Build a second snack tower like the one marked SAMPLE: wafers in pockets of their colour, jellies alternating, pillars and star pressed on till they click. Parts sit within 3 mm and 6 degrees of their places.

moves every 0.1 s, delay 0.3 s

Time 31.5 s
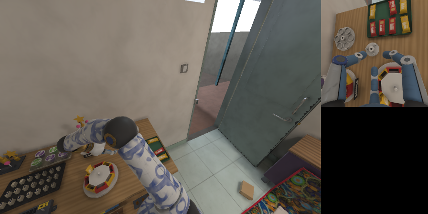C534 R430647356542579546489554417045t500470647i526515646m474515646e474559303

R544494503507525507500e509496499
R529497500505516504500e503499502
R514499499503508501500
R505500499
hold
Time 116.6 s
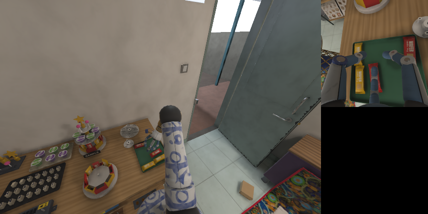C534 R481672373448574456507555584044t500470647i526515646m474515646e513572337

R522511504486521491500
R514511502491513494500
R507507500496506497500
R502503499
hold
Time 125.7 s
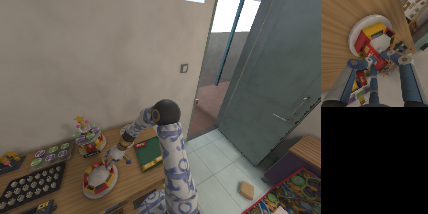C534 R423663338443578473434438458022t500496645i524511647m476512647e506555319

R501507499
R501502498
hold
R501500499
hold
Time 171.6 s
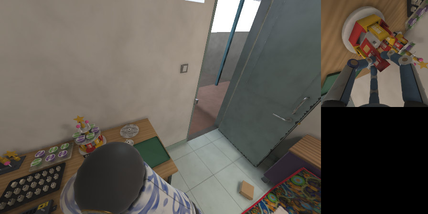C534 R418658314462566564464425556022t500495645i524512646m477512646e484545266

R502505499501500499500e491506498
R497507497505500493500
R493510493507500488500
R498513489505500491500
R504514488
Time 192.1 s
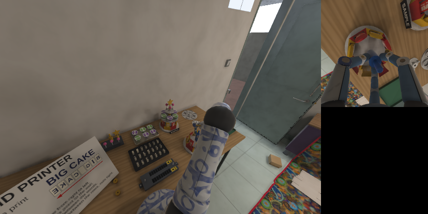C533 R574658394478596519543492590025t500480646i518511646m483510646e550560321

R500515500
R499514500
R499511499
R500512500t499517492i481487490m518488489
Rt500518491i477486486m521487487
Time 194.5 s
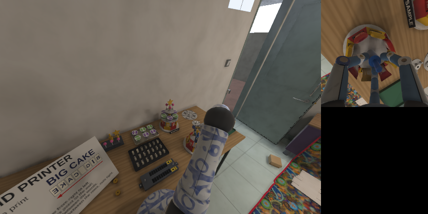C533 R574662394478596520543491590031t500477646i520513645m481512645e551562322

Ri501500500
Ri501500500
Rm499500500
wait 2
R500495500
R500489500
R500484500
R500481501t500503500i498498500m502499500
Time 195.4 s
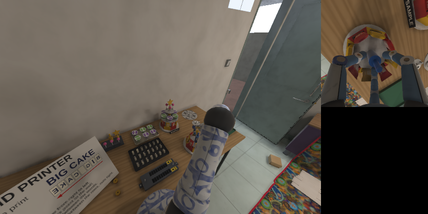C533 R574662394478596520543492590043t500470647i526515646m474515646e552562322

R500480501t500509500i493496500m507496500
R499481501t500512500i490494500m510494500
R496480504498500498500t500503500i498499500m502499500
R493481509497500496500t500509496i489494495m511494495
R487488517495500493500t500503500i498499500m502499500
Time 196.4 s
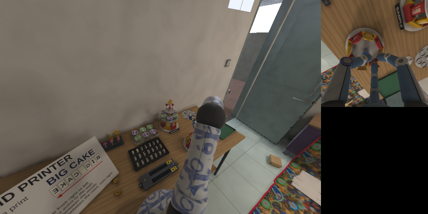C533 R569647400487598512542494590019t500483646i515509646m484509646e543559324

R499512500t500494503i507504504m493504504
Rt500496501
hold
hold
R500505500
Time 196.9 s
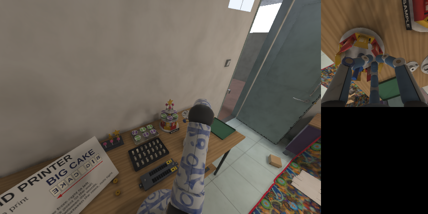C533 R565659405495600507542496591009t500487645i510506644m490506644e540565332

R500510500
R500511500
R500507500
R500503500
R500501500
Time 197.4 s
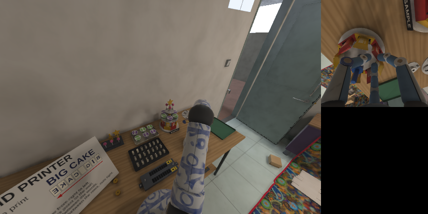C533 R565661405495600507542496591018t500483646i514508646m486508646e540566332

hold
Rt500505500i496498500m503498500
hold
Rt500505500i496498500m504498500
Rt500505500i496498500m504498500
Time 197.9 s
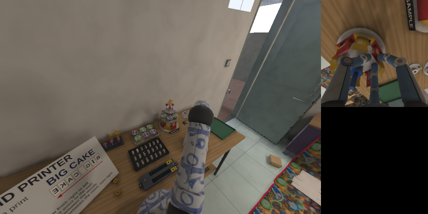C533 R565663405495600507542496591018t500483646i514508646m486508646e540567333

Rt500505500i500500499m504498500
Rt500505500m505498500
Rt500506500m505498500
Ri500499500m505498500
Rt500502499i498499500m502499499
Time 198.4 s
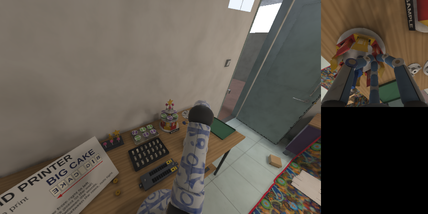C533 R565663405495600507542496591008t500490647i512507647m490505647e540567333

Rt500504497i495497497m505497496
Ri495497497
Rt500505498i494496497m506497497
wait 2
R499499503498500498500
R497498505496500496500
R496499506495500496500
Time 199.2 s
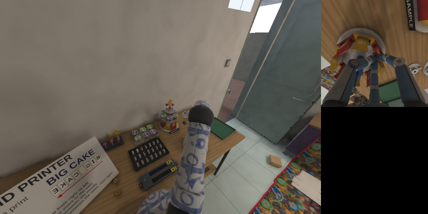C533 R565663405495600507542496591004t500494647i513508647m493504647e540567333

R497500506495500496500i495497498
R499501504496500497500
R499502502
R499502502499500500500
hold
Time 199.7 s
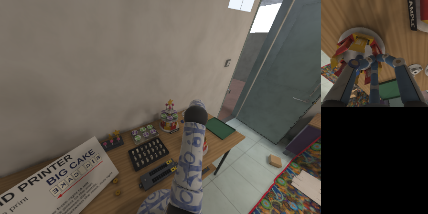C533 R564662407501600500542500591003t500494647i512507646m493504647e537570337

R500502501
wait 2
Rt500501498i497499498m502499498
Rt500494499i500501499m497502499
Rt500490500i503502500m493505500
Rm493505501
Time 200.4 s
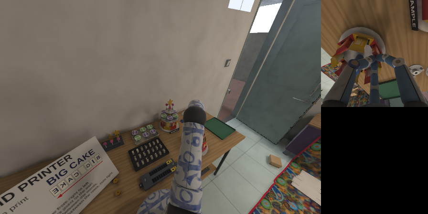C533 R564662408502600498542501591003t500494647i512506646m493504647e536571338

Rt500494500i503502501m494505501
Rm497502501
Rt500499500m499500500
hold
hold
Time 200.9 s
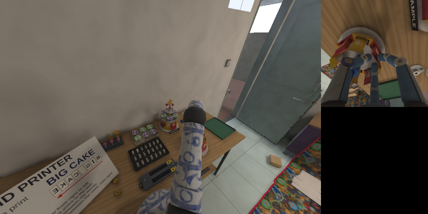C533 R564663408501600498542501591018t500484647i515508646m485509647e536572338

R500494500
R500488499500498500500
R498485494501489501500
R496486489501479503500
R496492485501472504500
R496498484501469504500
R495501484502468504500
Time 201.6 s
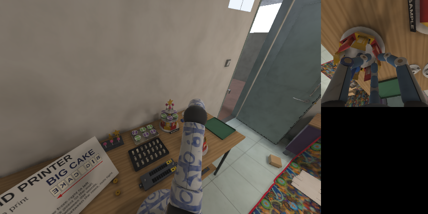C533 R564659406501600499535501594019t500483647i515509647m485508647e536569336

R494502485502469504500
R496504488502476503500
R498505492501484502500
R499503496500492502500
R499501499500498501500
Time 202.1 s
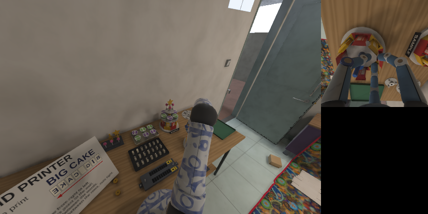C533 R561658398495600501480498598019t500483647i515509647m485508647e541562328

hold
hold
R500505499
R500510499
R500510499
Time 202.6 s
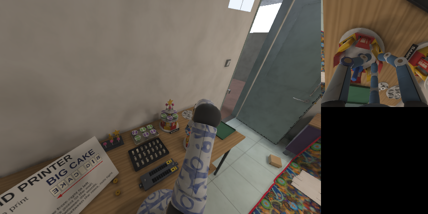C533 R560659396492600501465496594019t500483647i515509647m485508647e542561327

R500507500
R500504500
hold
hold
Rt500503500i498499500m503499500
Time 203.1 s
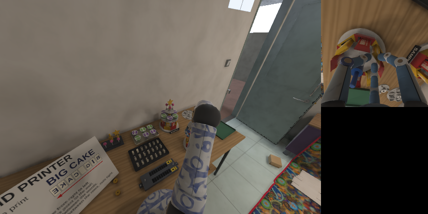C533 R560663396492600501465496594019t500483647i515509647m485508647e543562328

Rt500505500i496498500m505498500
Rt500505500i496497500m505497500
Rt500505500i496497500m505497500
Rt500505500i499500500m505497500
Rt500505500m506497499
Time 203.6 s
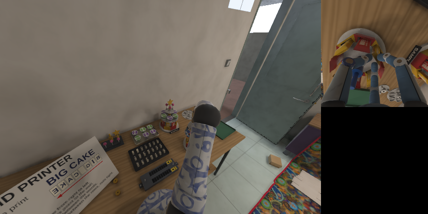C533 R560663396492600501465496594013t500486647i513508647m488507647e543562328

Rt500506500i500500499m507497499
Rt500502499i495497498m505498498
Rt500502498i493496497m506498497
Rt500504497i491495497m507497496
hold
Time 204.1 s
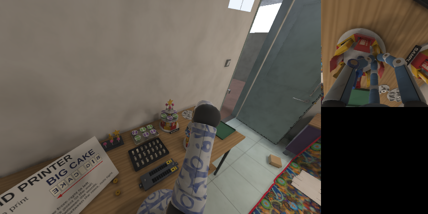C533 R560663396492600501466496594005t500493648i514508647m492504648e543562328

R500500500
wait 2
R497499501500500497500
R494498502500500495500
R492499503499500494500
R493500503499500494500
R494501502499500496500
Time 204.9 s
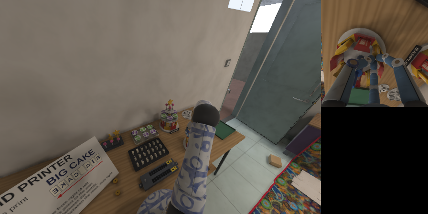C533 R559663396495600501465497594003t500492647i511507648m492502647e542562328

R497502501499500497500
hold
R499502500
hold
hold
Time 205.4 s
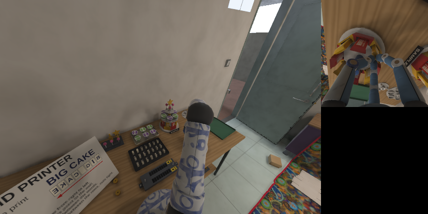C533 R557663397503600500465501594003t500492647i511506647m493502647e537561329

hold
Rt500501499i496498497m503500498
Rt500495500i500500499m497504499
Rt500491500i503502499m493506500
Rt500491500i504502499m493506500
Ri504502500m494506501
Rt500498500i502501500m497503500
Rm499501500
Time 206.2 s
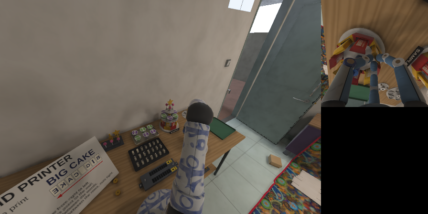C533 R557663397503600499465502594011t500486646i512507646m488505646e536561329

hold
Rm501499500
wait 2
R500494500
R500488499500498500500
R503486495500489502500
R506487491499479503500
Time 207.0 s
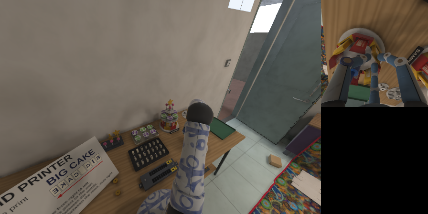C533 R557663397503600499465502594018t500482646i515508646m485508646e536561329

R508492488498472504500e516496489
R507497486498469504500
R508501485499468505500
R507503486499469505500
R506504490499476504500
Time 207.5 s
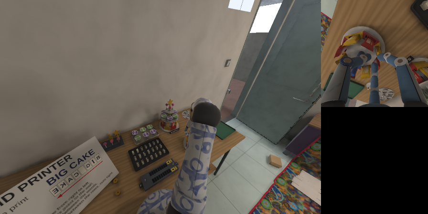C533 R559657393499600498436501577018t500482646i515508646m486508646e540559325

R504505493500485502500
R501503496500493501500
hold
hold
R500506501500500500500
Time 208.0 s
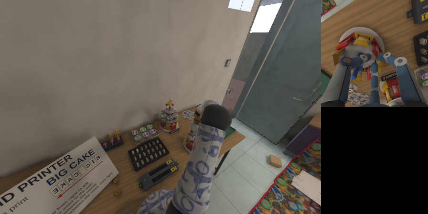C533 R562659387494600496410497543018t500482646i515508646m486508646e547558321

R500511500501499500500
R501511500
R500507499
R500504500
hold
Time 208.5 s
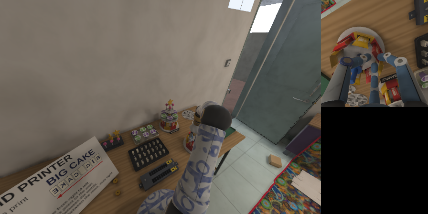C533 R562662387494600496409496541018t500482646i515508646m486508646e548559321

hold
Rt500503500i498499500m502499500
Rt500505500i496498500m504498500
Rm504498500
Rt500505500i496498500m504498500
Rt500505500i500501500m504497500
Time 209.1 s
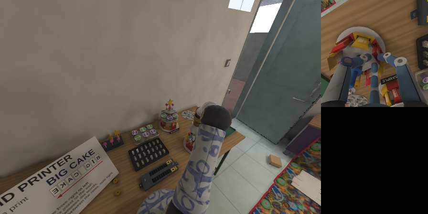C533 R562664387494600496409496542016t500484646i514508646m486508647e548560322

Rt500505500i501500500m505497500
Rt500505500m506497500
Rt500505500m506498500
Rt500502498i495497498m504498497
Rt500502498i494497497m505498496
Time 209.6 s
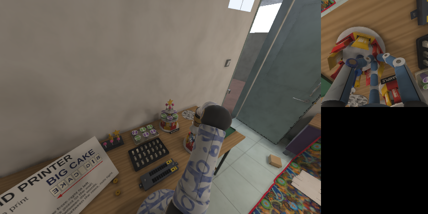C533 R562663387494600496409496542007t500491647i513508647m491504647e548560322

Rt500504498i492496497m507497496
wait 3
Ri493496497
R499500499
R497499497501500498500
R496499495503500496500
R495499495504500495500
R495499495503500495500
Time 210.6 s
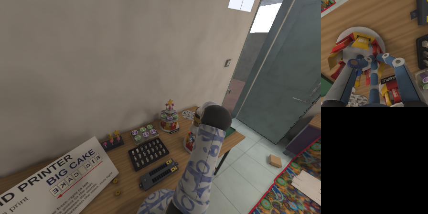C533 R562663387494600497409496542004t500493647i513507647m492503647e548560322

R496500497502500497500
R497501498501501498500
hold
hold
hold
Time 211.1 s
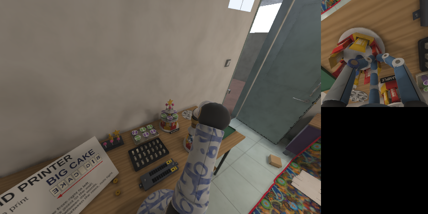C533 R560663385502600502409501542003t500493647i512507647m492503647e543555318

Rt500503498i494497497m505498497
Rt500498499i498499498m500501498
Rt500492499i501501499m495504499
Rt500490500i503502500m493506500
Rt500491500i503502500m493506500
Rt500496500i502501500
Rt500499500m498501500
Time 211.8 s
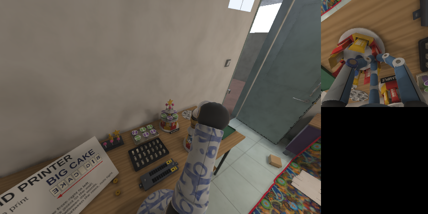C533 R560663384503600502409502542006t500490646i512507646m491504646e543555318

hold
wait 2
R500493500m501500500
R498486500t500497500i503502500m497502500
R483478499t500491500i508505500m492504500
R464475498500501501500t500489500i510506500m490505500
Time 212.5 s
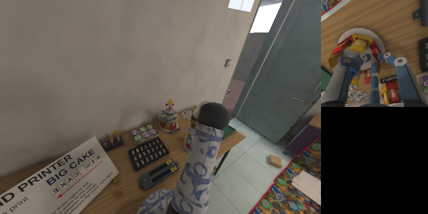C533 R560663384503600502409502542019t500482646i515509646m485509646e543555318

R447483497
R438496496500501502500
R434503496500502502500
R433504496500502502500
R433505496500501502500
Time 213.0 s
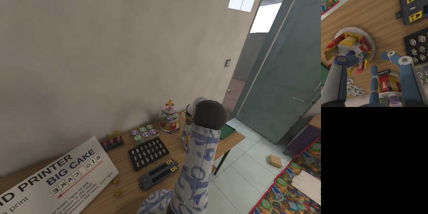C533 R546653384502600503410501543039t500472646i523514646m476513646e535549314

R433505496500501502500
R434505495500502502500
R434505496500502502500
R436507496501501502500
R441509496501501502500
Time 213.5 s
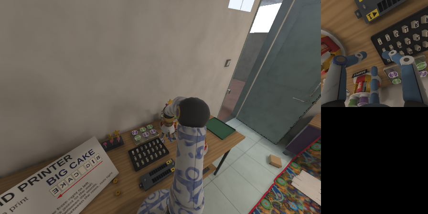C533 R510656382500600503411498546042t500471646i525515646m475514646e523548314

R458510497500501502500e487508511
R476511498e494507510
R490507500
R497502500
hold
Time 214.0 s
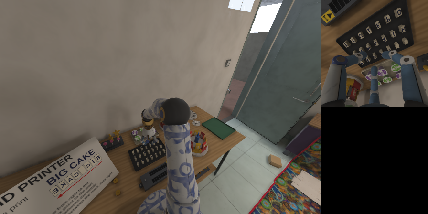C533 R478660379497600503413496548042t500471646i525515646m475514646e512551319

hold
hold
R500500500 B500497500
B500493500
B500487500
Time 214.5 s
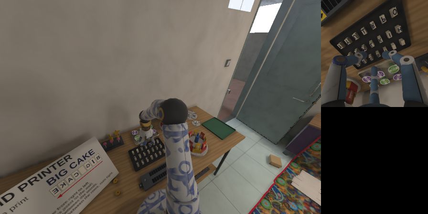C533 R476662379497600503413495548042t500471646i525515646m475514646e511552320

B500481500
B500476501
B500471501
B500466500
B500461500
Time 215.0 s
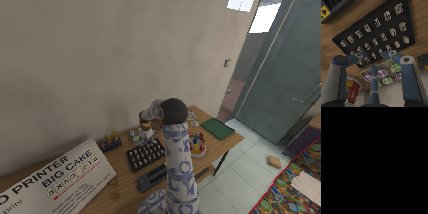C533 R476662379497600503413495548042t500471646i525515646m475514646e511552321

B500457501
B500453501
B500450501
B500447501
B500444501
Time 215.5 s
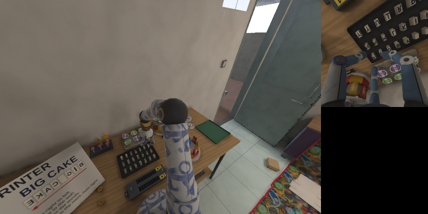C533 R476662379497600503413495548042t500471646i525515646m475514646e511552321

B500441500
B500440500
B500439501
B500438501
B500438501
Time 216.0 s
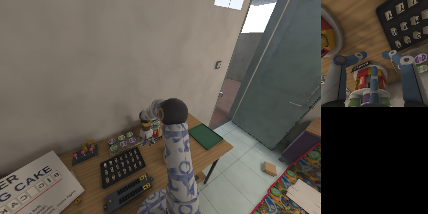C533 R476662379497600503413495548042t500471646i525515646m475514646e511552321

B500439501
B500440501
B500441501
B500443501
B500446501
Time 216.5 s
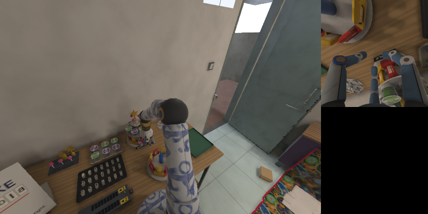C533 R476662379496600503413495548042t500471646i525515646m475514646e511552320

B500448501
B500452500
B500456500
B500460501
B500464501
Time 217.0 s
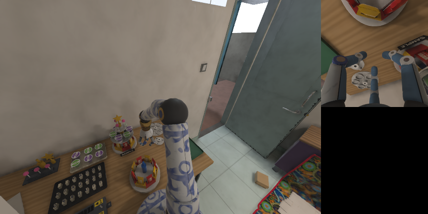C533 R475662379496600503413495548042t500471646i525515646m475514646e511552320

B500469500
B500474500
B500479501
B500485500
B500490500
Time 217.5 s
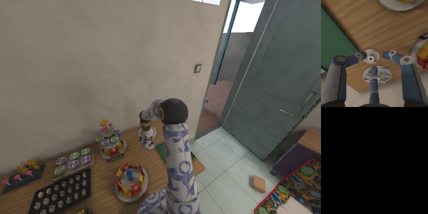C533 R475662379496600503413495548042t500471646i525515646m475514646e511552320

hold
hold
hold
hold
hold
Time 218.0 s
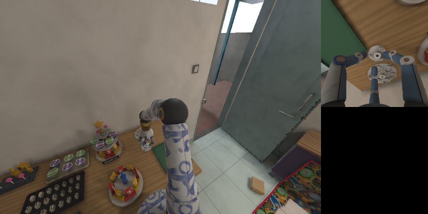C533 R475662379496600503413495548042t500471646i525515646m475514646e511552320

R497502509
R493504521
R488510539
R485514553
R482517560501501500500
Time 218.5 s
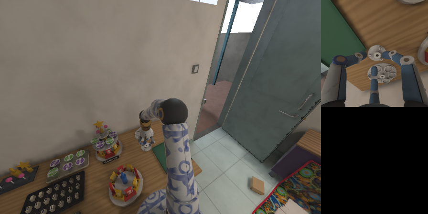C533 R475662381497600503413495548042t500471646i525515646m475514646e510553322

R482518562
R482520560
R484521555
R489520539
R493516522
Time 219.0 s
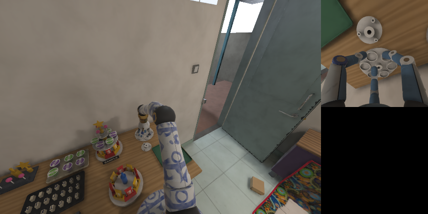C533 R467669408497600502413496549042t500471646i525515646m475514646e503575341

R497508509
R499503503
hold
hold
hold
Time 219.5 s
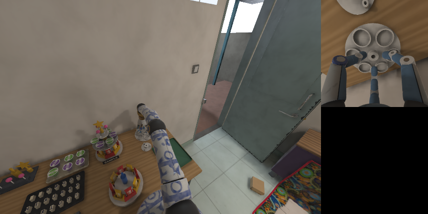C533 R462678426496600503413495549042t500471646i525515646m475514646e496600351

R502508504500501500500
R503517507
R502520505
R500516501
R500510500
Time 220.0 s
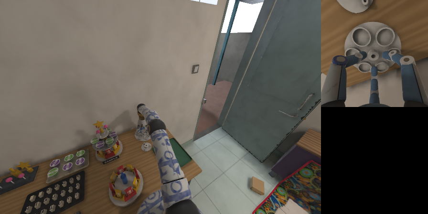C533 R462679427496600504413495550042t500471646i525515646m475514646e495601351

hold
R500500500
Rt500502500i498499500m502499500
Rt500504500i496498500m504498500
hold
